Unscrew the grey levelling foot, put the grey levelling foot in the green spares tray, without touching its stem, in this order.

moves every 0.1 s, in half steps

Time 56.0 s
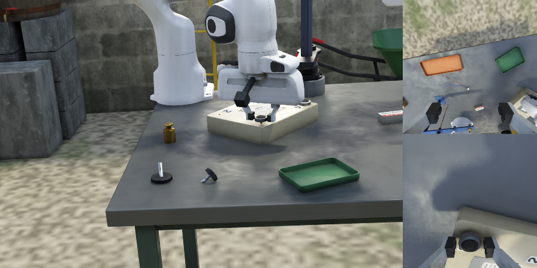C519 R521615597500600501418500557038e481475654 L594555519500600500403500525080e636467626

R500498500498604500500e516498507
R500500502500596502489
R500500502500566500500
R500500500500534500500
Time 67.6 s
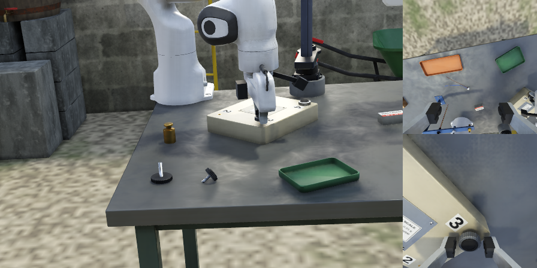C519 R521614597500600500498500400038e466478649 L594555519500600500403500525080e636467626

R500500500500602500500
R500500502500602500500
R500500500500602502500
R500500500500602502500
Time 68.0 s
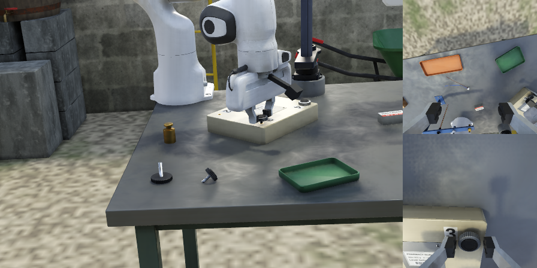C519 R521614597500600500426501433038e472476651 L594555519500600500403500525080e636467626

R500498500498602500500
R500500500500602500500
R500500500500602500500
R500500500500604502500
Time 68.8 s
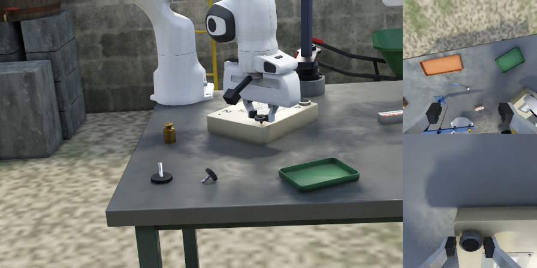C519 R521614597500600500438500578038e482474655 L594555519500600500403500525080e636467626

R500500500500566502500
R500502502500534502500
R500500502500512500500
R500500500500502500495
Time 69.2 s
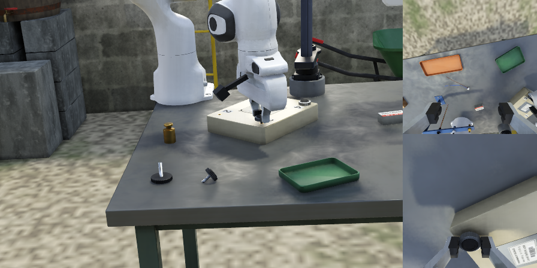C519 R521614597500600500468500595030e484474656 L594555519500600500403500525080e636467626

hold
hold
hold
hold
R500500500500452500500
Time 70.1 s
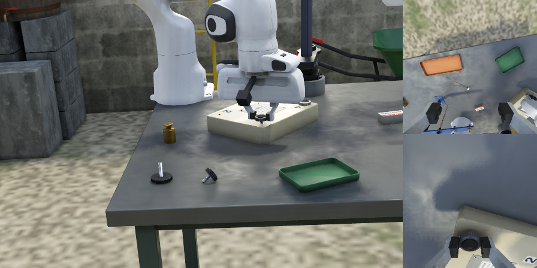C519 R521614596500600500406500535029e480474654 L594555519500600500403500525080e636467626

R500500500500394500500e473504489
R500500500500394500500
R498500500500396500500
R498500500500396500500
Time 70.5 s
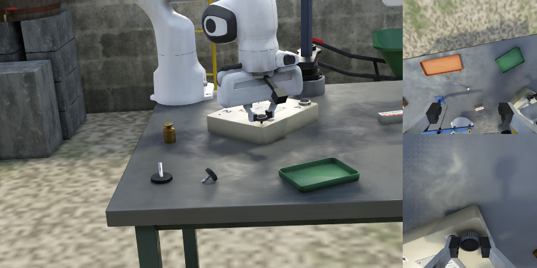C519 R521614597500600500411500454029e474475652 L594555519500600500403500525080e636467626

R498500500500394500500
R498500500500394500500
R498500500500396500500
R498500500500396500500
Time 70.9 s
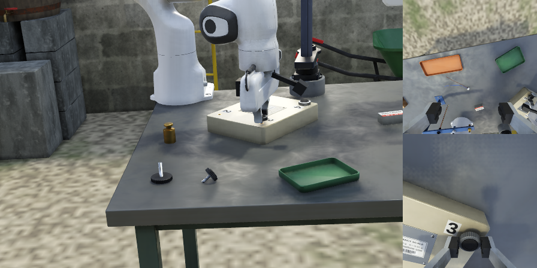C519 R521614597500600500475500403029e469477650 L594555519500600500403500525080e636467626

R498500500500396500500e463512487
R498500500500396500500e461514487
R500500498502394500500e467512488
R500500498502394500500e470514490
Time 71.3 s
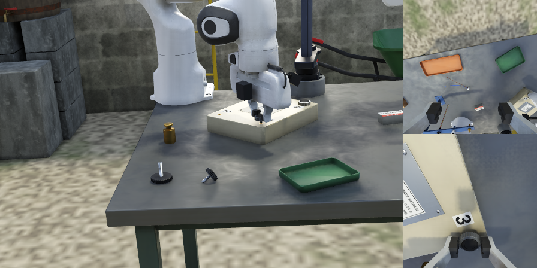C519 R521614597500600500555500416029e462479648 L594555519500600500403500525080e636467626

R500500498500396500500e467516488
R500500498500396500500
R500500498500396500500
R500500498500396500500
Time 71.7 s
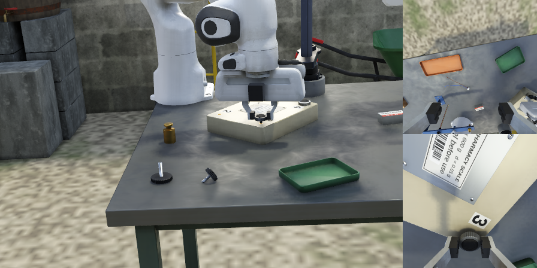C519 R521614597500600500599500484029e454483646 L594555519500600500403500525080e636467626

R500500498502394500500
R502500498502394500500
R502500498500396500500
R502500498500396498500
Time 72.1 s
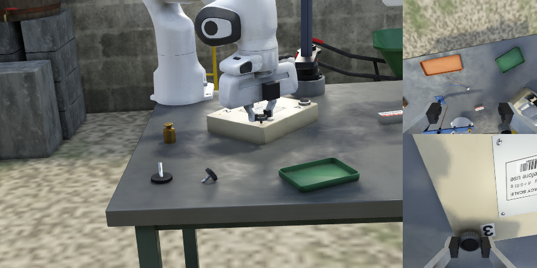C519 R521614597500600500578500563029e447487644 L594555519500600500403500525080e636467626

R502500498500404498510
R502500498500444500509
R500500500500496500500
R500502502500550500500e508494500
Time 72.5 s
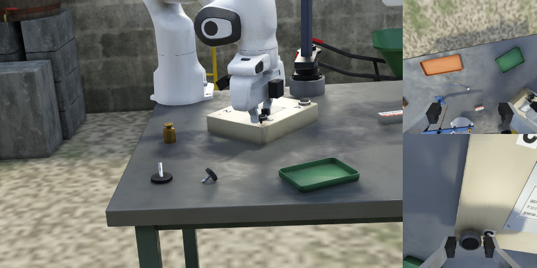C519 R521614597500600500558500581038e444489643 L594555519500600500403500525080e636467626

R500502500500590500500
R500500500500604500500
R500500500500604500500
R500500500500604498500
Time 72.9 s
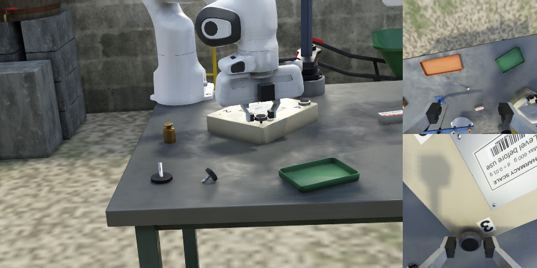C519 R521614596500600500599500515038e450485644 L594555519500600500403500525080e636467626

R500498500500604498500
R500498500500604500500
R500500500500604500500
R500500500500602500500
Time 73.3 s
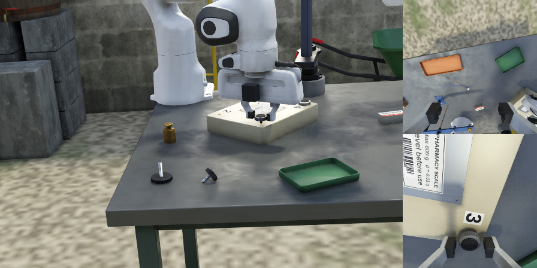C519 R521614596500600500578500437038e457481646 L594555519500600500403500525080e636467626

R500500502500602500500
R500500502500602500500
R500500500500602500500e526490507
R502500498500602500500e524492508
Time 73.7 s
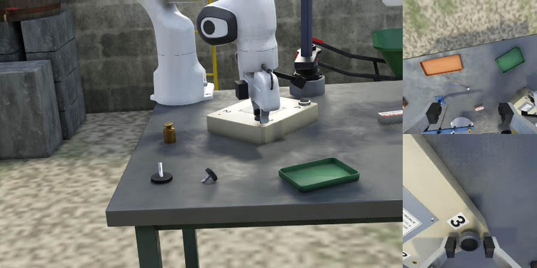C519 R521614597501600500508500400038e464478648 L594555519500600500403500525080e636467626

R500500500500602502500e528490509
R500498500500604502500
R500500500500604500500
R500500500500602500500
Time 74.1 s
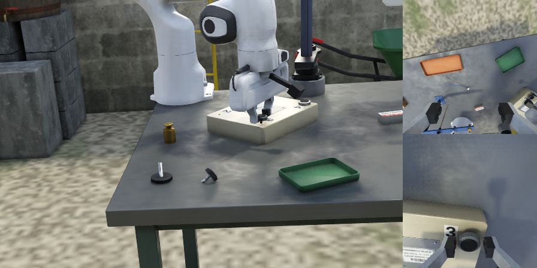C519 R521614596500600500433501426038e470476651 L594555519500600500403500525080e636467626

R500500502500602500500
R500500502498602502500
R500500500500602502500
R500498500500602500500
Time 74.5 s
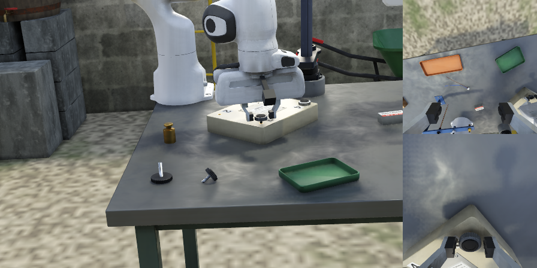C519 R521614596500600500400500498038e476475653 L594555519500600500403500525080e636467626

R500498500500602500500
R502500500500602500500
R500500500500602500500
R500500500500604502500
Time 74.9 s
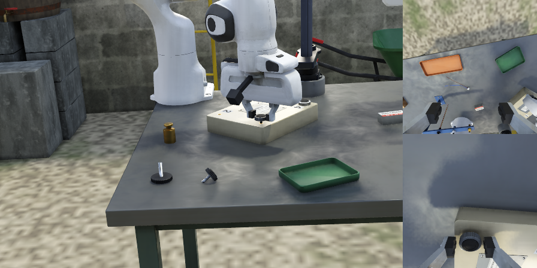C519 R521614597501600500430500571038e481474655 L594555519500600500403500525080e636467626

R500500500500598502489e513498506
R500500500500566500500
R500500500500534500500
R500500502500512500500
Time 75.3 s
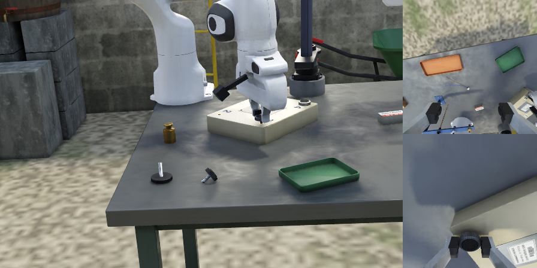C519 R521614597500600500468500595030e483474656 L594555519500600500403500525080e636467626

R502500500500500500495
R500500500500498500500
hold
hold
hold
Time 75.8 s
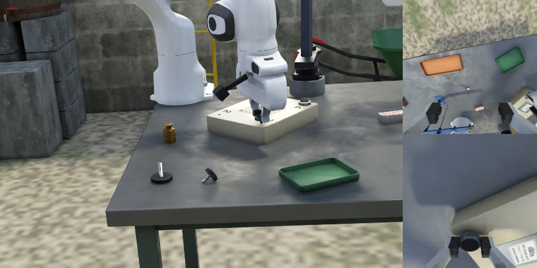C519 R521614597500600500468500595029e483474656 L594555519500600500403500525080e636467626

R500500500500454500500
R500500500500408500500
R500500500498394500500
R500500500498394500500
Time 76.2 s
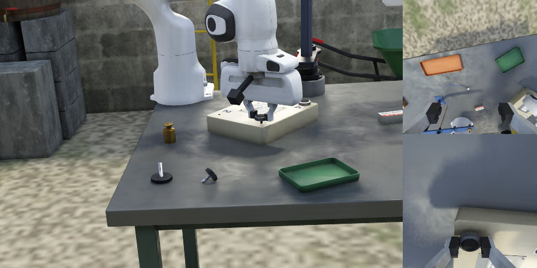C519 R521614596500600500416500554029e480474655 L594555519500600500403500525080e636467626

R500500502500394500500
R500500502500394500500
R500500502500396500500
R500500502500396500500
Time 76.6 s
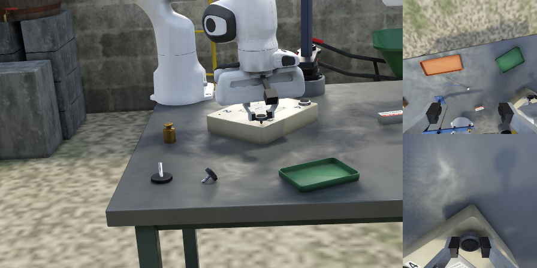C519 R521614596500600500403500474029e476475653 L594555519500600500403500525080e636467626

R500500500500394500500e469506488
R500500500500394500500
R498500500500396500500
R498500500500396500500
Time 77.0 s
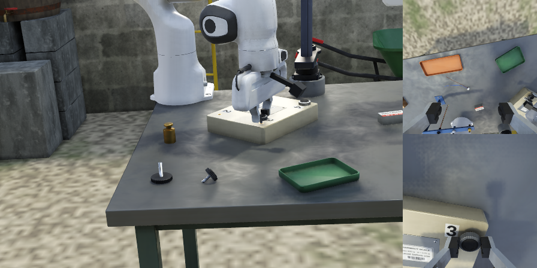C519 R521614597500600500455500411029e470476651 L594555519500600500403500525080e636467626

R498500500500394500500
R498500500500394500500
R498500498500396500500
R500500498500396500500
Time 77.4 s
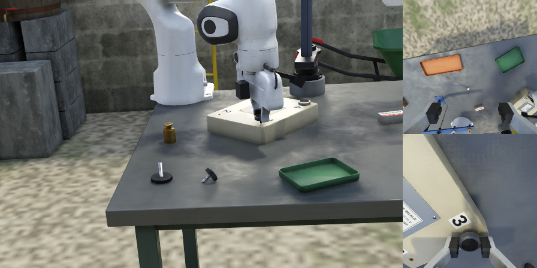C519 R521614597500600500536500407029e464478648 L594555519500600500403500525080e636467626

R500500498500396500500
R500500498500394500500e461518487
R500500498500394500500
R500500498500396500500
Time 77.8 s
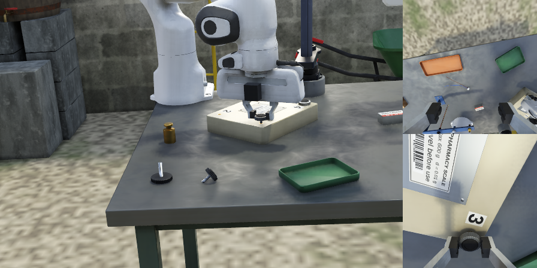C519 R521614597500600500593500464029e456482646 L594555519500600500403500525080e636467626

R500500498500396500500
R500500498500396500500
R500500498500394500500
R502500498500394500500
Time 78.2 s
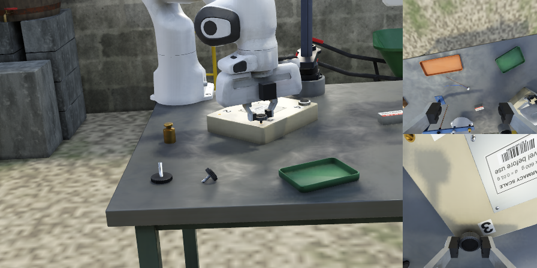C519 R521614597500600500589500545029e448486644 L594555519500600500403500525080e636467626

R502500498500396500500
R502500498500404500510
R502500498500444500509
R502502500500496500500e493506497
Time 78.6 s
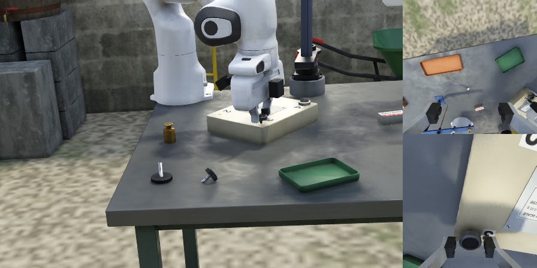C519 R521614596500600500552500586038e443489643 L594555519500600500403500525080e636467626

R500502500500550500500
R498500500500590500500
R500498500500604500500
R500500502500606500500
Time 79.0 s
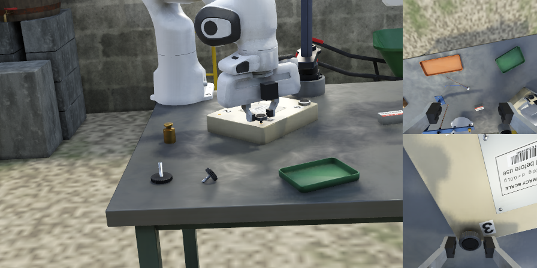C519 R521614596500600500594500535038e447486644 L594555519500600500403500525080e636467626

R500500500500604500500
R500500500500604500500
R500500500500604500500
R500500500500602500500
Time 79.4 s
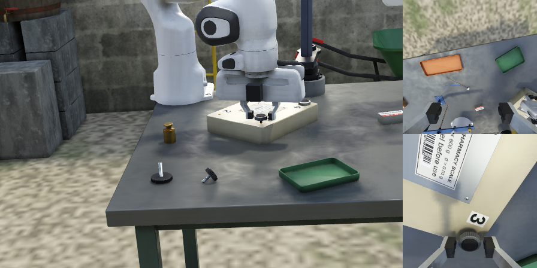C519 R521614597500600500589500455038e455482646 L594555519500600500403500525080e636467626

R500500500500602500500e526486509
R500500500498602500500e526488509
R500500500498602500500
R502498500500602500500
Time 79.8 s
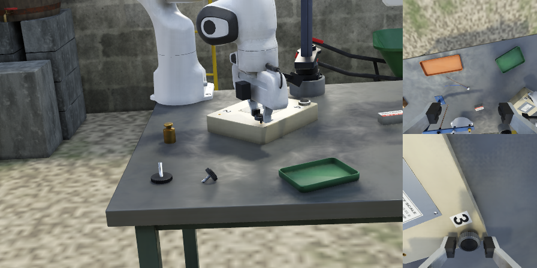C519 R521614597500600500528500404038e462479648 L594555519500600500403500525080e636467626

R500500500500604500500
R500500500500604500500
R500500500500602500500
R500500502500602500500
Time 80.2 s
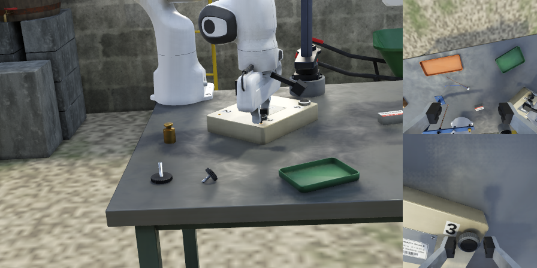C519 R521614596500600500449500414038e468477650 L594555519500600500403500525080e636467626

R500500502500602500500
R500500500500602502500
R500498500500602502500
R500498500500602500500
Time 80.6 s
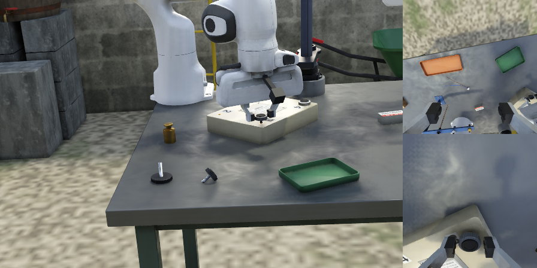C519 R521614597500600500403500478038e475475652 L594555519500600500403500525080e636467626

R500500500500602500500
R500500500500602500500
R500500500500604500500
R500500500500604502500e516498507
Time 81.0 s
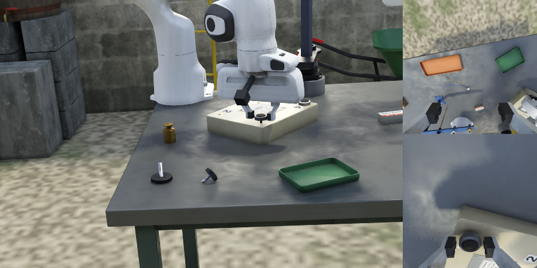C519 R521614596501600500417500556038e480474655 L594555519500600500403500525080e636467626

R500500502500602502500
R500500500500596500489
R502500500500566500500
R500500500500534500500
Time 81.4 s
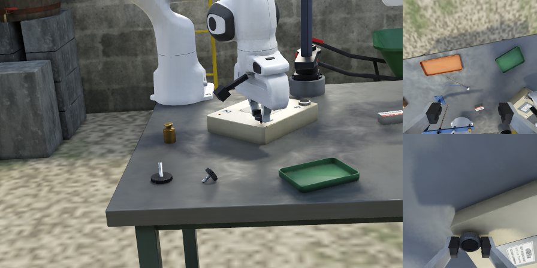C519 R521614597500600500465500594030e483474656 L594555519500600500403500525080e636467626

R502500500498512500500
R500500500500502500495
R502500500500498500500
hold
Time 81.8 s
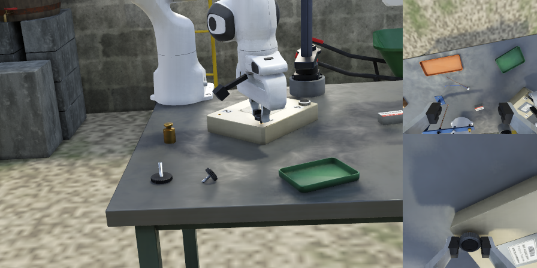C519 R521614597500600500468500595029e483474656 L594555519500600500403500525080e636467626

hold
hold
R500500500500452500500
R500500500500406500500
R500500500500394500500
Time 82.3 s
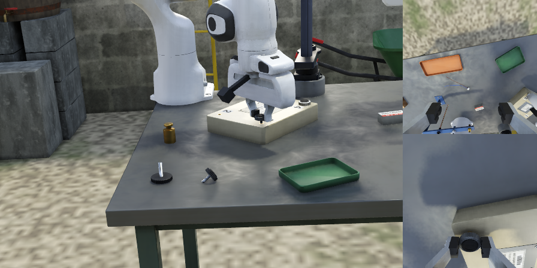C519 R521614597500600500436500577029e481474655 L594555519500600500403500525080e636467626

R500500500500396500500
R500500500500394500500
R500500500500394500500
R500500500500394500500e473506489
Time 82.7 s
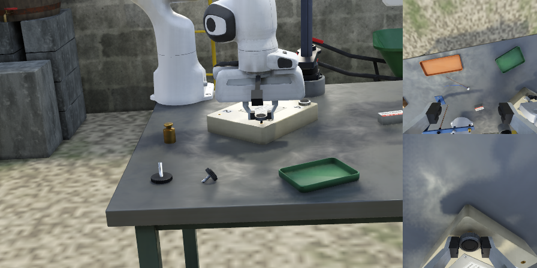C519 R521614597500600500400500504029e477475653 L594555519500600500403500525080e636467626

R500500500500394500500e471506487
R500500500500396500500
R500500500500396498500
R498500500500394498500
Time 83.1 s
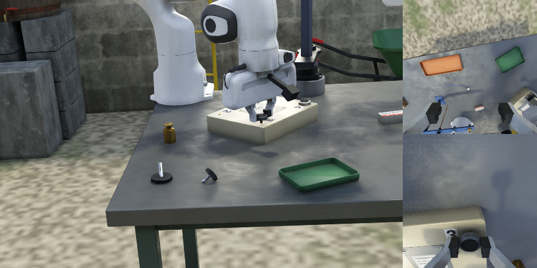C519 R521614597500600500430500429029e471476651 L594555519500600500403500525080e636467626

R498500500500394500500
R498500500500396500500
R498500500500396500500
R498500500500396500500e465512488
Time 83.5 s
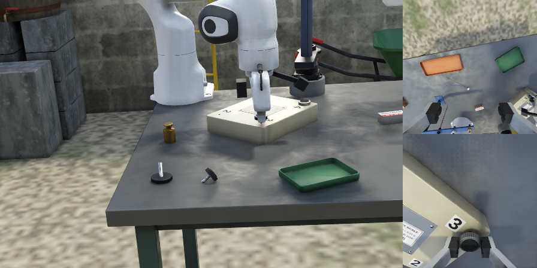C519 R521614597500600500506500400029e465478649 L594555519500600500403500525080e636467626

R500500498500396500500
R500500498500394500500
R500500498500394500500
R500500498502396500500
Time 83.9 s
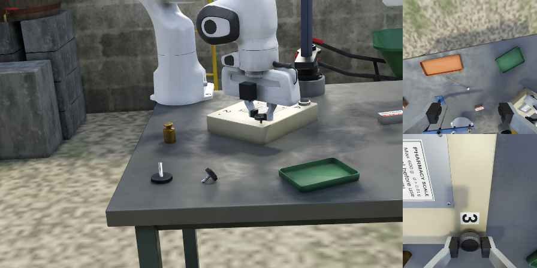C519 R521614597500600500578500438029e458481647 L594555519500600500403500525080e636467626

R500500498500396500500
R500500498500394500500
R500500498502394500500
R502500498500396500500e461524489
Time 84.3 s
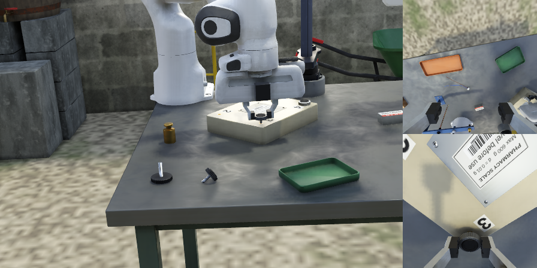C519 R521614597500600500599500516029e450484645 L594555519500600500403500525080e636467626

R502500498500396500500
R502500498502394500500
R502500498502402500510
R502500498500446498509
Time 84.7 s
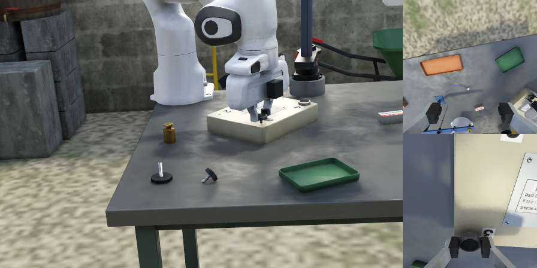C519 R521614597499600500556500583029e443489643 L594555519500600500403500525080e636467626

R502500498500498498500
R500502500500550500500
R500500502500588500500
R500500502500604500500
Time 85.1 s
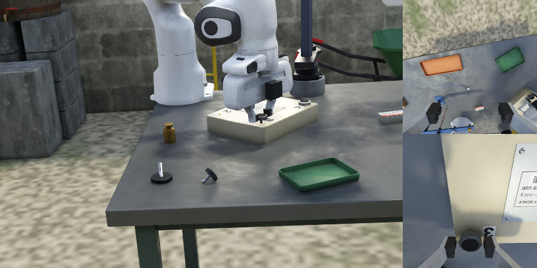C519 R521614596500600500578500562038e446488643 L594555519500600500403500525080e636467626

R500500502500606500500
R500500500500604500500
R500498498500604500500e524484508
R500500500500604500500
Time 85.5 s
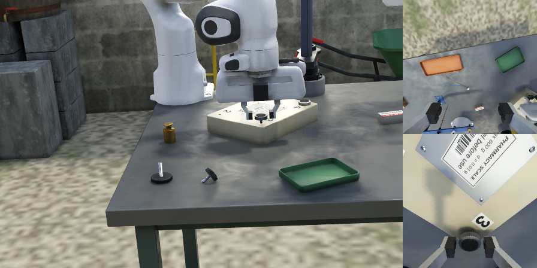C519 R521614596500600500599500484038e453483645 L594555519500600500403500525080e636467626

R500500502500602498500
R500500500500602500500
R500500500500604500500
R500500500500602500500
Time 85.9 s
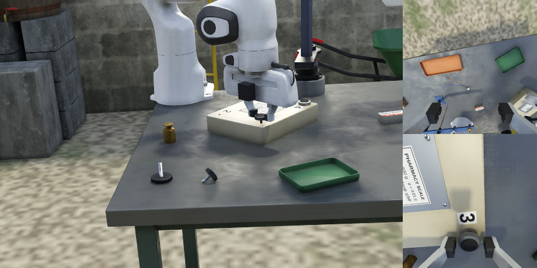C519 R521614597500600500556500417038e460480647 L594555519500600500403500525080e636467626

R500500500500602500500
R500500500500602502500
R500498500500602502500
R500498500498604500500
